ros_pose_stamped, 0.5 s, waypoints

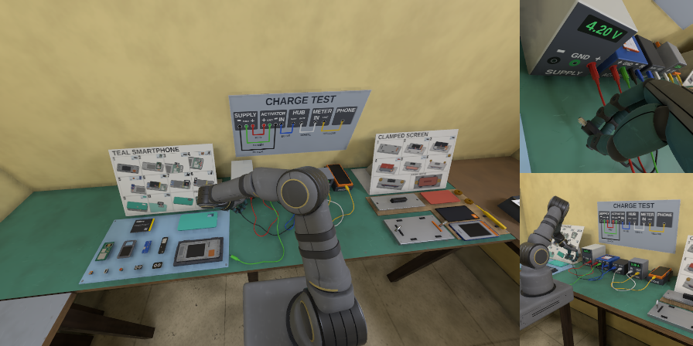R 443 197 73, -1 0 -100, 57 -82 -1, 6, tips 13 30 104, 21 48 105, 6 48 105. Base. Head -6 44. Camera 22 151 690, 71 -7 -70, -10 -99 0
pose: {position: {x: 0.4425, y: 0.1969, z: 0.0726}, orientation: {x: -0.954, y: -0.301, z: 0.003, w: 0.002}}
gripper: {position: 0.0057}
thumb: {thumb_x: 0.0134, thumb_y: 0.0298, thumb_z: 0.1044}
index: {index_x: 0.0208, index_y: 0.0480, index_z: 0.1051}
middle: {middle_x: 0.0057, middle_y: 0.0481, middle_z: 0.1048}
base: {forward: 0.0000, left: 0.0000, turn_left: 0.000}
head: {pan: -0.101, tilt: 0.769}

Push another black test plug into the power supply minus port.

pose: {position: {x: 0.4615, y: 0.2016, z: 0.0710}, orientation: {x: -0.971, y: -0.238, z: 0.001, w: 0.000}}
gripper: {position: 0.0000}
thumb: {thumb_x: 0.0168, thumb_y: 0.0558, thumb_z: 0.0923}
index: {index_x: 0.0177, index_y: 0.0355, index_z: 0.0999}
middle: {middle_x: 0.0039, middle_y: 0.0360, middle_z: 0.0988}
base: {forward: 0.0001, left: 0.0001, turn_left: 0.000}
